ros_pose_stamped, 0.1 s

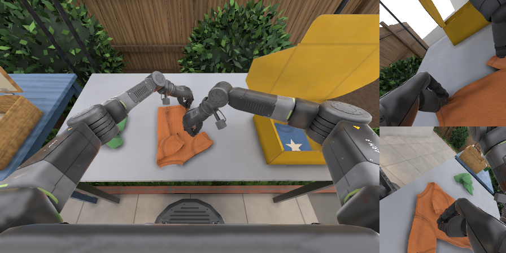R 418 -19 79, 1 -10 -100, -10 99 -10, 0, tips 14 44 124, 21 52 126, 4 50 126, -13 51 122, -28 53 110. L 608 13 43, 5 -16 -99, -30 94 -17, 0, tips 14 -41 124, 22 -51 126, 4 -51 126, -12 -48 122, -27 -49 109. Base. Head 0 54. Camera 74 0 630, 57 0 -82, 0 -100 0
right_pose: {position: {x: 0.4176, y: -0.0187, z: 0.0788}, orientation: {x: -0.051, y: 0.997, z: -0.050, w: 0.003}}
right_gripper: {position: 0.0000}
right_thumb: {thumb_x: 0.0139, thumb_y: 0.0439, thumb_z: 0.1242}
right_index: {index_x: 0.0213, index_y: 0.0521, index_z: 0.1260}
right_middle: {middle_x: 0.0037, middle_y: 0.0499, middle_z: 0.1256}
right_ring: {ring_x: -0.0127, ring_y: 0.0509, ring_z: 0.1218}
right_little: {little_x: -0.0277, little_y: 0.0528, little_z: 0.1096}
left_pose: {position: {x: 0.6079, y: 0.0125, z: 0.0429}, orientation: {x: -0.152, y: 0.985, z: -0.082, w: 0.011}}
left_gripper: {position: 0.0000}
left_thumb: {thumb_x: 0.0141, thumb_y: -0.0412, thumb_z: 0.1243}
left_index: {index_x: 0.0216, index_y: -0.0513, index_z: 0.1259}
left_middle: {middle_x: 0.0043, middle_y: -0.0508, middle_z: 0.1255}
left_ring: {ring_x: -0.0123, ring_y: -0.0475, ring_z: 0.1220}
left_little: {little_x: -0.0275, little_y: -0.0490, little_z: 0.1092}
base: {forward: 0.0000, left: 0.0000, turn_left: 0.000}
head: {pan: 0.001, tilt: 0.949}

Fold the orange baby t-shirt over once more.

right_pose: {position: {x: 0.4163, y: -0.0006, z: 0.0830}, orientation: {x: -0.039, y: 0.997, z: -0.064, w: 0.001}}
right_thumb: {thumb_x: 0.0148, thumb_y: 0.0450, thumb_z: 0.1230}
right_index: {index_x: 0.0211, index_y: 0.0500, index_z: 0.1249}
right_middle: {middle_x: 0.0040, middle_y: 0.0494, middle_z: 0.1248}
right_ring: {ring_x: -0.0127, ring_y: 0.0513, ring_z: 0.1218}
right_little: {little_x: -0.0276, little_y: 0.0529, little_z: 0.1096}
left_pose: {position: {x: 0.6080, y: 0.0193, z: 0.0458}, orientation: {x: -0.143, y: 0.985, z: -0.098, w: 0.015}}
left_thumb: {thumb_x: 0.0192, thumb_y: -0.0734, thumb_z: 0.1079}
left_index: {index_x: 0.0189, index_y: -0.0309, index_z: 0.1170}
left_middle: {middle_x: 0.0049, middle_y: -0.0411, middle_z: 0.1205}
left_ring: {ring_x: -0.0123, ring_y: -0.0474, ring_z: 0.1220}
left_little: {little_x: -0.0271, little_y: -0.0493, little_z: 0.1091}
base: {forward: 0.0002, left: 0.0000, turn_left: 0.000}
head: {pan: 0.002, tilt: 0.948}
